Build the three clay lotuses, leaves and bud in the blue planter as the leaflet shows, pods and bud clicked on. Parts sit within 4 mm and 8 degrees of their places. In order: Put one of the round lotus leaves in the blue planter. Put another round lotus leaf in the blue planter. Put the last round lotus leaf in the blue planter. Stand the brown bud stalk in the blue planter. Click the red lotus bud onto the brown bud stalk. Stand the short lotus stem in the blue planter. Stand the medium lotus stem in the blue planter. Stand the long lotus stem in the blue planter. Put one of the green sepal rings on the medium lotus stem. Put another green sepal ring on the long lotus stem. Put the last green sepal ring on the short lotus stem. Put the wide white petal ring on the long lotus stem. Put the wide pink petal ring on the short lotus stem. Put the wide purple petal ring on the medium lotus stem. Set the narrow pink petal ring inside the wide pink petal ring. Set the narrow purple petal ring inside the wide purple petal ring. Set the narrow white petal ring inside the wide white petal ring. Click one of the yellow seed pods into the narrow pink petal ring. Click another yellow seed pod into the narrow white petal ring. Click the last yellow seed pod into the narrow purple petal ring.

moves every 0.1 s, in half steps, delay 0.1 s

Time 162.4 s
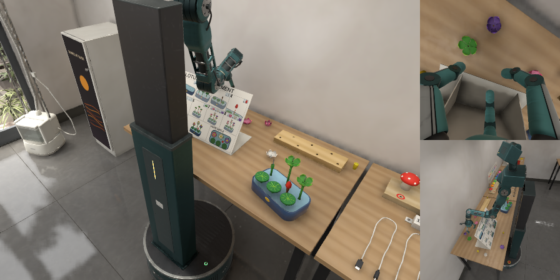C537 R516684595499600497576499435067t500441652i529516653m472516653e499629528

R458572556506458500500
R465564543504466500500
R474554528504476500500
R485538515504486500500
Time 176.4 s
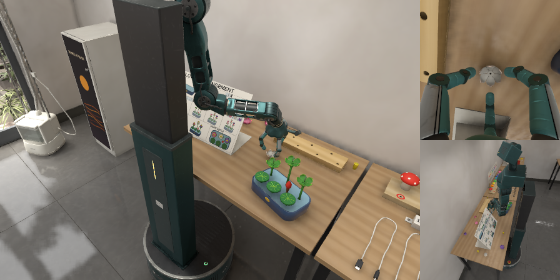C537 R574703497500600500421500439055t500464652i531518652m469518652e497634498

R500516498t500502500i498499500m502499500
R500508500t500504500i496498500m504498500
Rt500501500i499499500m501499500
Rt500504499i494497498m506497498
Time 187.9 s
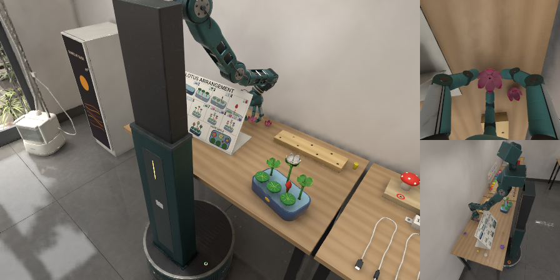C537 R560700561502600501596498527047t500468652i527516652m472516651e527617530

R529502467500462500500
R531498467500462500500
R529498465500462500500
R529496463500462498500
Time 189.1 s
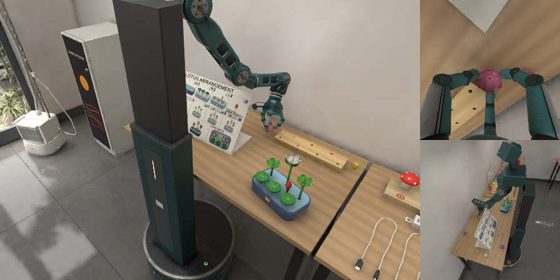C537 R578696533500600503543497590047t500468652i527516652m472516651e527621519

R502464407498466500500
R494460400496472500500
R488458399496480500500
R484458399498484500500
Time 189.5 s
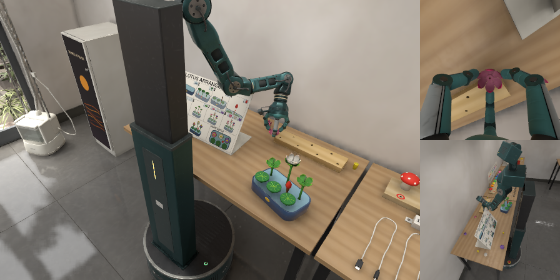C537 R578688513499600501521499598047t500468652i527516652m472516651e518627509

R480456399498488500500
R478456399498490500500
R476458400498490498500
R476458400498488498500
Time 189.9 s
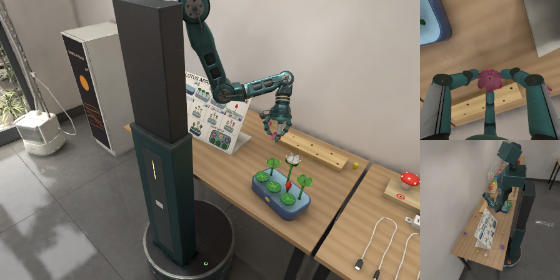C537 R573678491499600501512499599047t500468652i527516652m472516651e510631502

R476458400498488500500
R476458400498486500500
R478462403498486500500
R481466409498488500500
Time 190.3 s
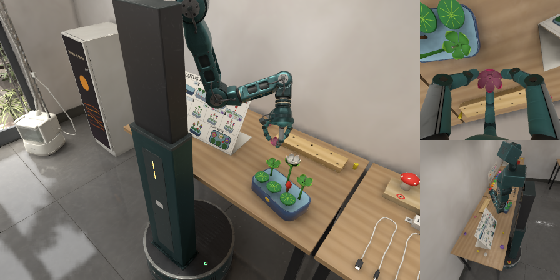C537 R568669469500600501502499600047t500468652i527516652m472516651e507632496

R484476423498490500500
R487486441498490500500
R491500465
R497508482500498500500
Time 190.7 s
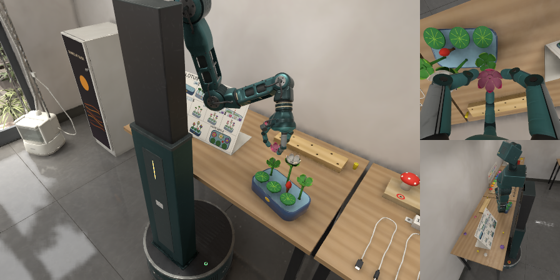C537 R565665454499600500495500600047t500468652i527516652m472516651e506631492

hold
hold
hold
R498506500
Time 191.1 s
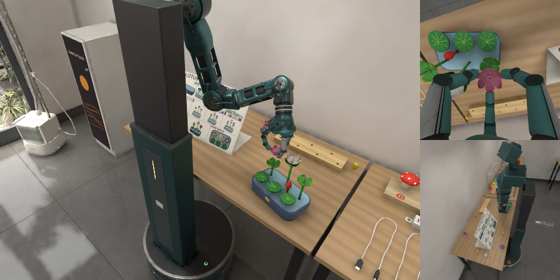C537 R565666453499600500494500600047t500468652i527516652m472516651e506631492

R498512500
R496520498
R496524498
R496524500
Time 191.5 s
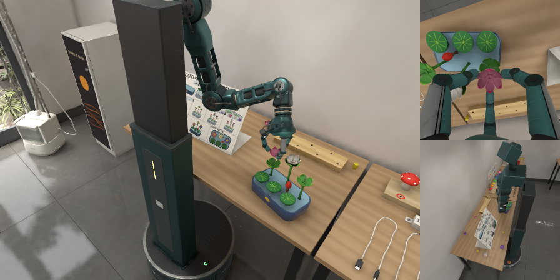C537 R564669453499600500494500600047t500468652i527516652m472516651e505632492

R500520500i490495496
R500518500
R500518500
R500520500
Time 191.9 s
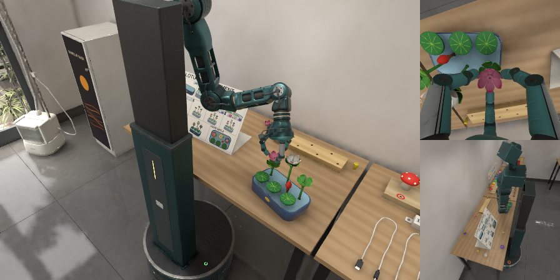C537 R564673453499600500494500600047t500468652i527516651m472516651e503632493

R500524500
R500520500
R500514500
hold
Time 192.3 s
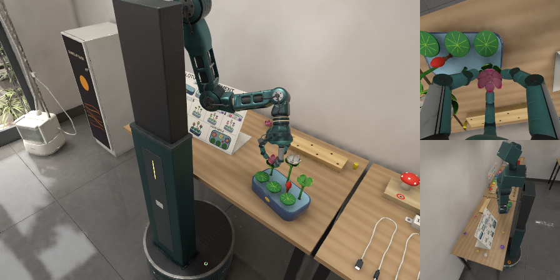C537 R564678453499600500494500600047t500468652i527516651m472516651e503632493

R498502500
hold
R500500500
Rt500506499i493497498m507497498
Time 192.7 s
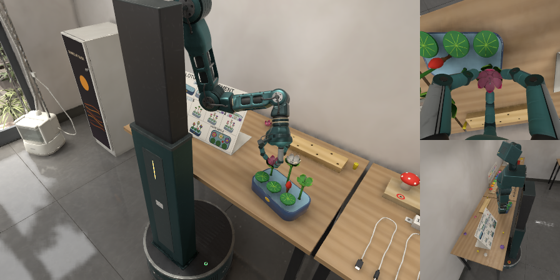C537 R564678453499600500494500600047t500468652i527516651m472516651e502632493

R500498500t500502500i497499500m502499500
Rt500499500i501500500m499500500
R500498500m499501500
R500498500t500498500i501501500m498501500
R500492500t500498500i502501500m498501500
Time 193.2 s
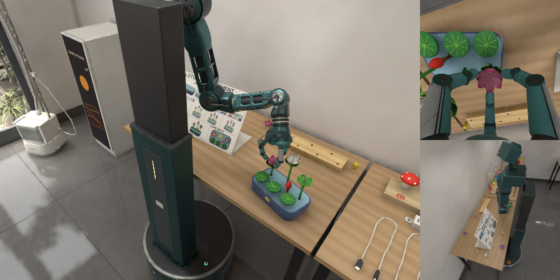C537 R564678453499600500494500600050t500466652i529516652m471517652e502632493

R500484500t500494500i506503500m495503500
R500470502t500489500i511506500m490506500
R498456506500498500500t500490500i510506500
R494450525500492500500t500493500m493504500
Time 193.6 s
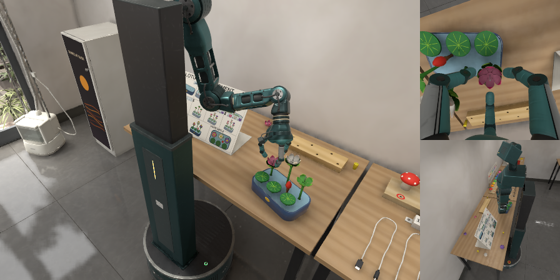C537 R564673453500600500494500600066t500458652i536521652m464521652e503632493

R490450545500486500500
R486452571500480500500i502501501m498501501
R481454590500474498500
R480458600500468498500
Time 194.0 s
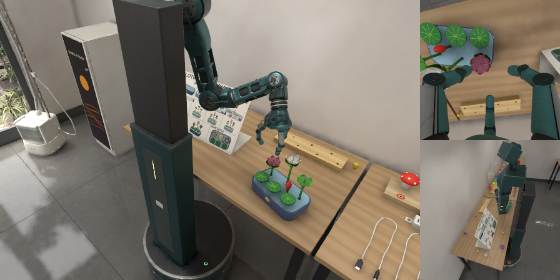C537 R561662464500600500482500598077t500453652i541523652m459524652e499633497

R480460602502462496500
R484458602502460496500
R488456601502458494500
R494456603502456494500
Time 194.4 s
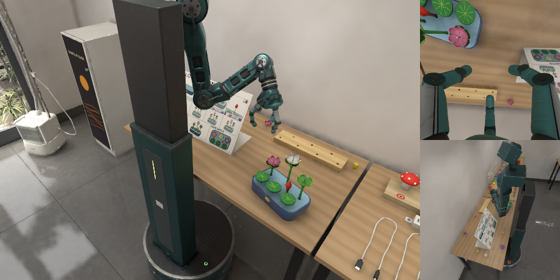C537 R558653486504600499456502590078t500453652i541524653m459524653e493634501

R497458605500454494500
R495460607499454492500
R491462607497452492500
R485464606495452492500
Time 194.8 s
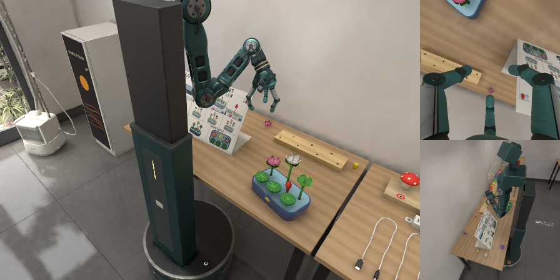C537 R556644508510600500429507570078t500453652i541524653m459524653e494634504

R476466604493452493500
R462470601489450491500
R450474598485450491500
R437478593483450489500
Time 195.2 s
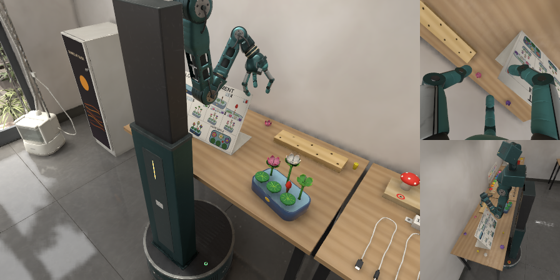C537 R550637530517599496410517539078t500453652i541524653m459524653e494634510

R427482586481450488500
R416486575481450488500
R409490566483450487500
R402496554487450489500
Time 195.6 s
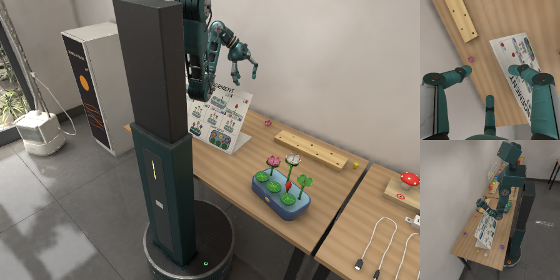C537 R534633547529595491404529502078t500453652i541524653m459524653e487634512

R397502545489450493500
R394508535492450495500
R392516525492448499500
R391524515494446502500
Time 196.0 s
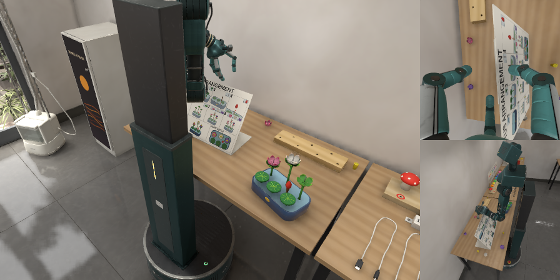C537 R512634556538592495413534465078t500453652i541524653m459524653e483634507

R392530507495446506500
R397540496493446509500
R401548486491448513500
R406556478491448517500
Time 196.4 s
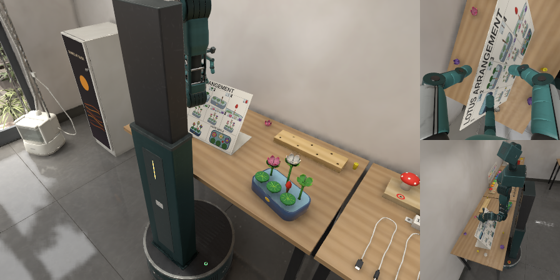C537 R489641557535594505433529432078t500453652i541524653m459524653e486635499

R413562471490450519500
R421568464486454519500
R424572458484456519500
R428574456484456519500
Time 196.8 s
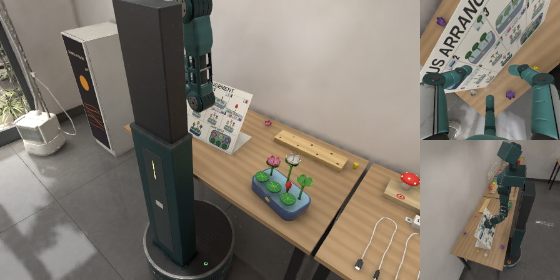C537 R471654550521597507458515410078t500453652i541524653m459524653e495633491

R430576454484456519500
R432580453483456517500
R434582455485454515500
R432582459491452513500
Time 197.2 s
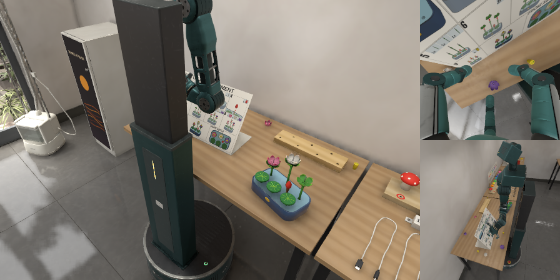C537 R456671540509600500489501401078t500453652i541524653m459524653e503632489

R433584461495450510500
R437584463497448510500
R443582467499450508500
R456572472501460508500
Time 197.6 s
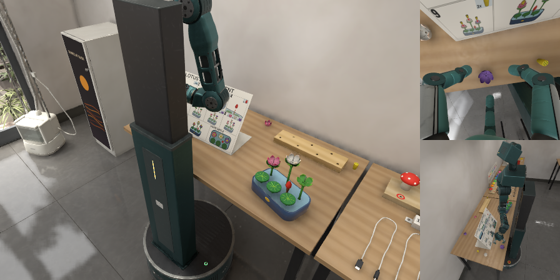C537 R442688532504600499526498403078t500453652i541524653m459524653e506631492

R466560477500470506500
R481544486500482504500
R489528493500490504500
hold
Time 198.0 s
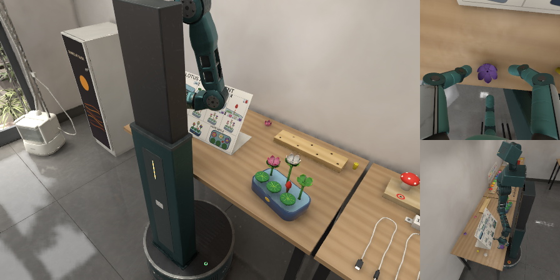C537 R436699528501600500544499410078t500453652i541524653m459524653e506632494

R500504500
hold
hold
R500506500t500503501i497499500m503499500
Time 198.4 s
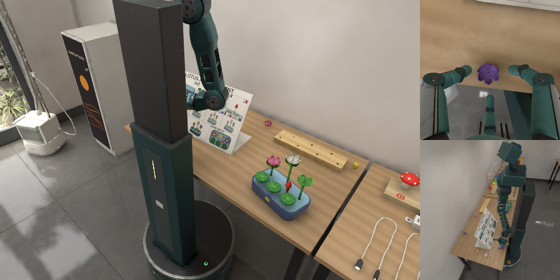C537 R436700528500600500545500411078t500453652i541524653m459524653e506632494

R498512500t500508501i493496500m507496500
R496520502500498500500t500512500i489494500m511494500
R494526504t500512500i489494500m511494500
R498524502500498500500t500504499i496498499m504498499
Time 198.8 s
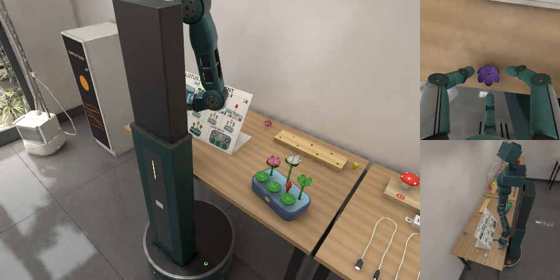C537 R435703528500600500546500411060t500462653i534519653m466519653e505632494

R500518500t500507498i492495497m508495497
Rt500501500i499499500m501499500
R500502500t500505499i495497499m505497499
Rt500507498i491495498m509495498
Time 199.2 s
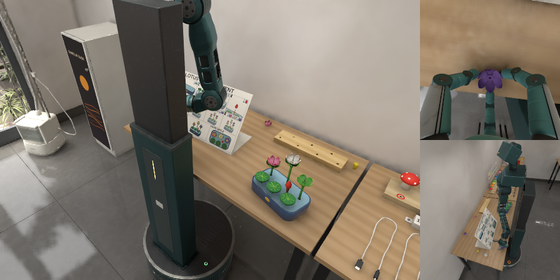C537 R435706528500600500547500411050t500467652i529517652m471517652e504632494

Rt500509497i489493496m511493496
hold
Rt500508498
R500492500
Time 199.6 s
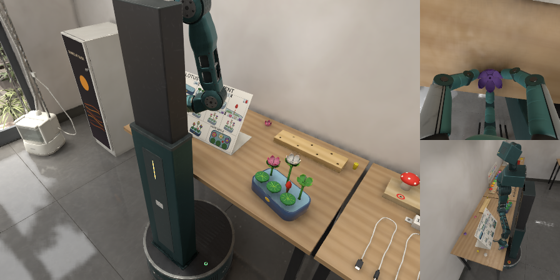C537 R435707528500600500546500411047t500468652i528516652m472516652e504632494

R500484500
R504468502500504500500
R510452505500508498500
R525436514500520496500
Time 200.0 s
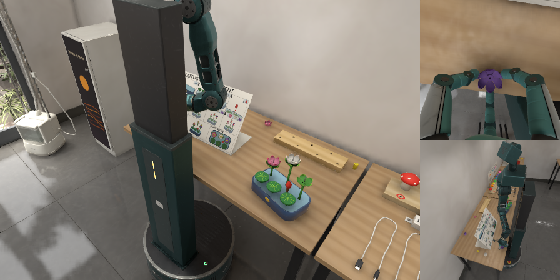C537 R436701529500600500545500411047t500469652i528516652m472516652e506632493

R542424521498532494500
R556420525497542492500
R565420529497550490500
R571420528499554488500
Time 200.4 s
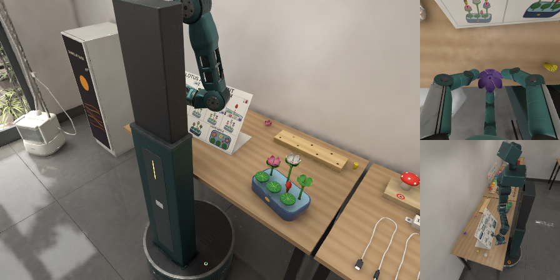C537 R445685533504600498521497402047t500469652i528516652m472516652e507631489

R575422528503554488500
R577426530507552485500
R577428534509552485500
R575428538511550483500
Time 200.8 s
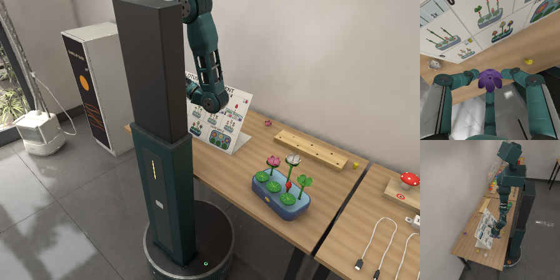C537 R462669539511599498482500402047t500469652i528516652m472516652e502632486

R576430540512546481500
R575432538514544477500
R577432538514542475500
R581432535512542475500
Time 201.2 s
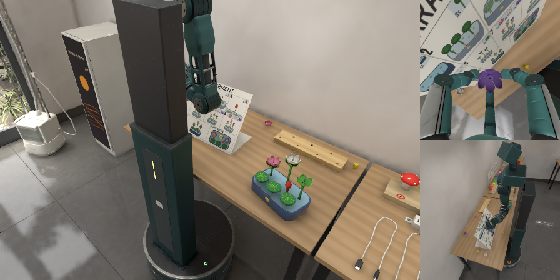C537 R478654547523597501450513414047t500469652i528516652m472516652e493634490

R585436529510542475500
R590438523506544477500
R595444514502546480500
R601452506501548486500
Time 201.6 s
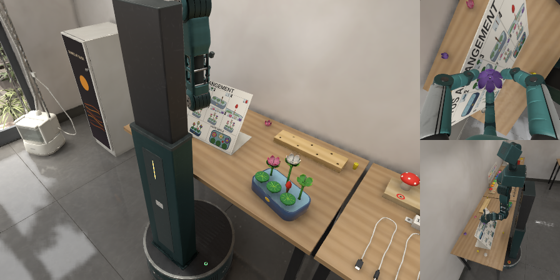C537 R497640552537593497429526435047t500469652i528516652m472516652e485635500

R604464497500548494500
R609476489500546504500
R613486479501542510500
R612496467505538514500
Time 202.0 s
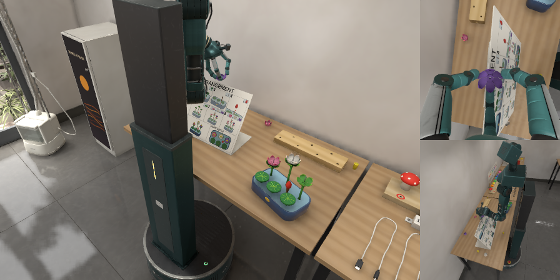C537 R519634551533593484411525462047t500469652i528516652m472516652e485634511

R607502457509536515500
R602504445511534515500
R595504434513530515500
R584504423515528513500
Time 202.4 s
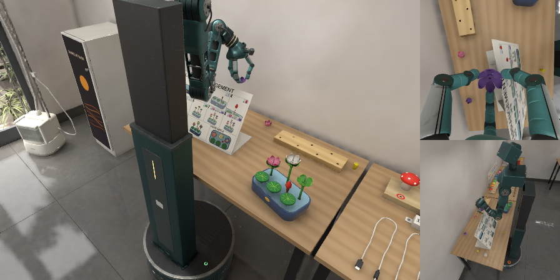C537 R541634540516597483402514488047t500469652i528516652m472516652e494633514

R575502414513526509500
R565502406511526507500
R556502401510526505500
R548504396508526503500
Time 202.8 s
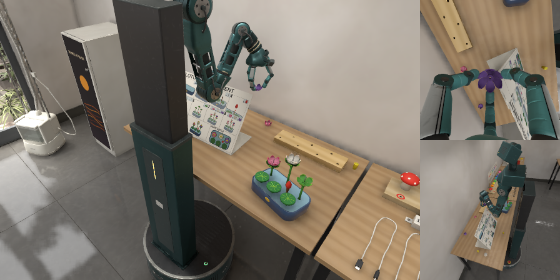C537 R555635522505599491401506509047t500469652i528516652m472516652e502632509

R541506392506526503500
R535508393504530502500
R531510393504532502500
R531514393502536500500
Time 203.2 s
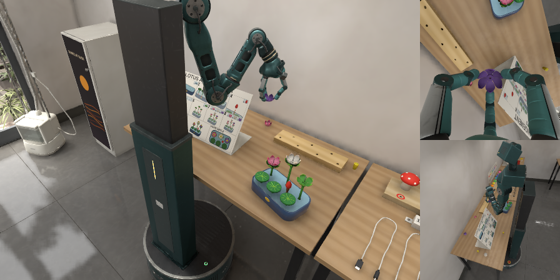C537 R563637499501600496404502530047t500469652i528516652m472516652e507632501

R531518391502540500500
R531520393500544500500
R529524393500546500500
R530526395498548500500
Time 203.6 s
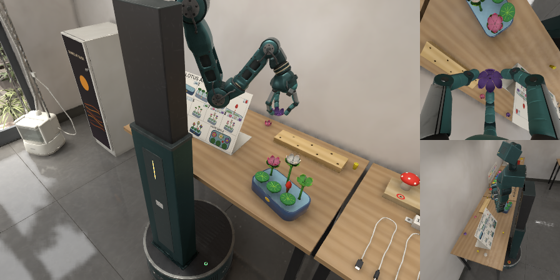C537 R569640477499600499418500557047t500469652i528516652m472516652e511630494

R532526395498548500500
R532526395498548500500
R532528395498550500500
R531526393498552498500
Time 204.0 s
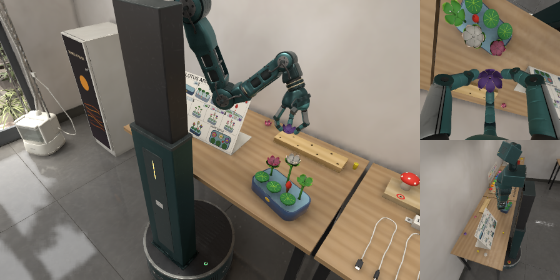C537 R575646454497600500443499582047t500469652i528516652m472516652e518627487

R531524393498550498500
R530524397498548496500
R526524404498546496500
R520526420498538496500
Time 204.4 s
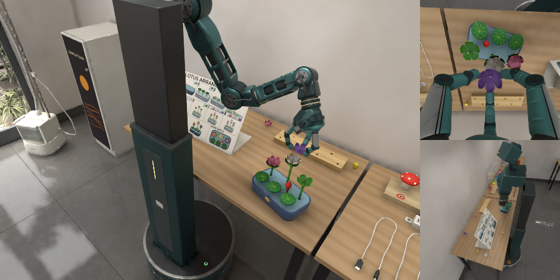C537 R582652432499600501475499597047t500469652i528516652m472516652e526620476

R515526439498528496500
R509524463498518498500
R505520484
hold
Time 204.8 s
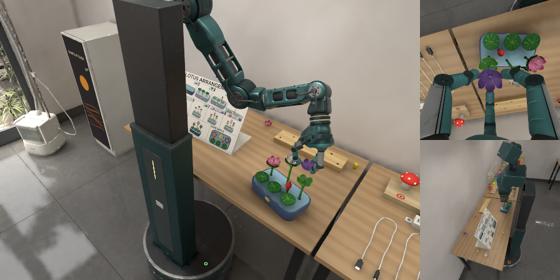C537 R584657421500600501494499600047t500469652i528516652m472516652e529616472

R500504500
hold
hold
R500504500
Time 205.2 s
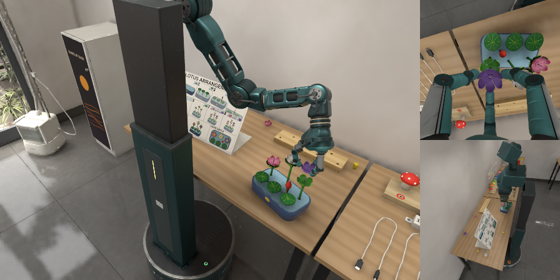C537 R584658421500600500494500600047t500469652i528516652m472516652e529617472

R500510500500502500500
R500520502
R500526502
R498524502
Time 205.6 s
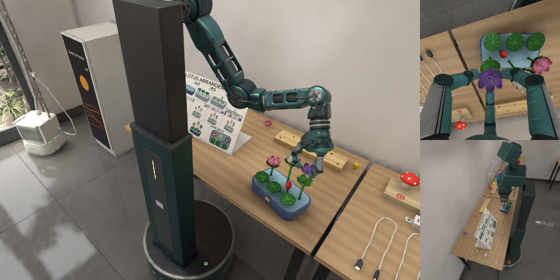C537 R584661421500600500495500600047t500469652i528516652m472516652e529617473

R500520500
R500518500
R500518500
R500522500
